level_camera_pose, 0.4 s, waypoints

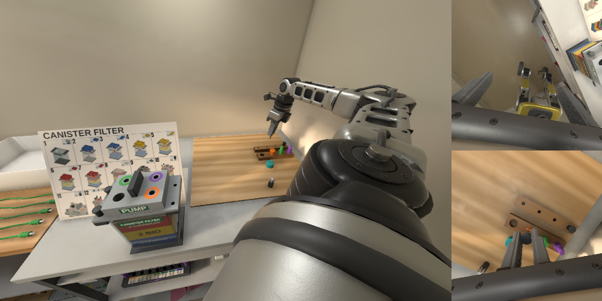R 212 361 603, -11 99 11, 67 0 74, 17. L -365 88 -42, 0 100 0, 59 0 81, 110. Base. Head -54 38. Camera 505, 0 61 79, 100 0 0
R553590401489599511567500574017 L409522240500600500559500581110 B500500500 E500500

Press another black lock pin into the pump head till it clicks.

R524579373486599506541501591008
